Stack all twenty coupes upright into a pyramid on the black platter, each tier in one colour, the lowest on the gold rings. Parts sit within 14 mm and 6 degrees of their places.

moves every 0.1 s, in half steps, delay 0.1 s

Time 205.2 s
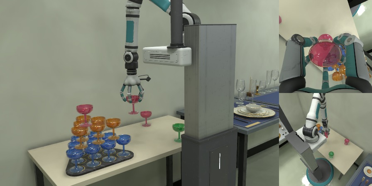C512 R480593659501600501420501440078t500452646i545486646m527537646r473538646l456485646e501431648

R414458449499512502500
R414458449499512502500
R416458451500512500500
R414456452499512502500
R413458451499510502500
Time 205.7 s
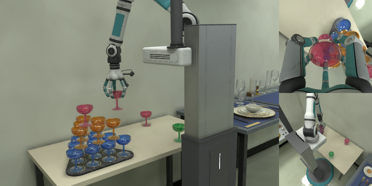C512 R457582645500600500414501450078t500452646i545485646m527537646r472538646l456485646e499428634

R414464449499510502500
R413472448500508500500
R413488448500508500500
R411504450499508502500
R422518456499506502500
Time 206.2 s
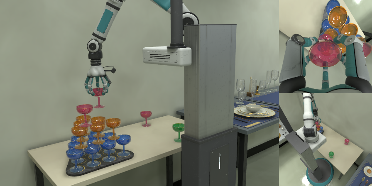C512 R435578633501600500410501456078t500452646i545485646m527537646r472538646l456485646e495431626

R438524465500504503500
R460524473500504503500
R479518484
R491510492
Ri478504494
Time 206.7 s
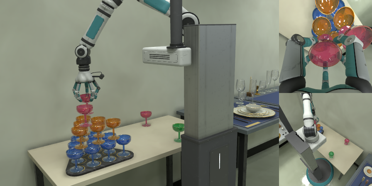C512 R422584625500600500409500460078t500452646i545485646m527537646r472538646l456485646e486441621

hold
hold
R504516501
R504532501500502500500
R503534500
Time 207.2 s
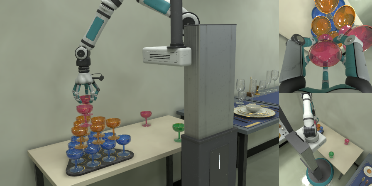C512 R422588625500600500408500460078t500452646i545485646m527537646r472538646l456485646e484444622

R503526500
R503516500
R503508500t500511498i483503496m491488496r508487496l515506496
R503500500t500504499i494501499m497496499r503495499l505502499
Rt500499500i501500500m500501500r500501500l499500500
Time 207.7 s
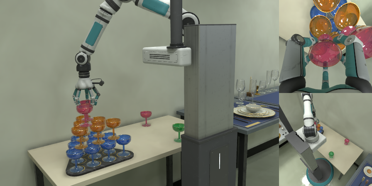C512 R422592625500600500408500460079t500451646i546485646m527538646r472538646l455485646e482447622

hold
Rt500499500m500501500r500501500
Ri500499500m501500500l499500500
Rt500497500i502499500m502502500r498502500l498499500
Rt500496500i504498500m502503500r498503500l497499500
Rt500497500i503499500r498502500
Rt500499500m502503500r498502500
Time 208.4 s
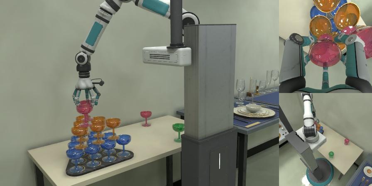C512 R422592625500600500408500460087t500447646i549484646m530541646r470542646l452484646e482447622

R503496500r499501500l498500500
R503486500
R503472500
R504458501
R510448506t500498500i502500500m501502500r499502500l498499500
R522440527t500495500i506498500m503505500r497505500l495498500
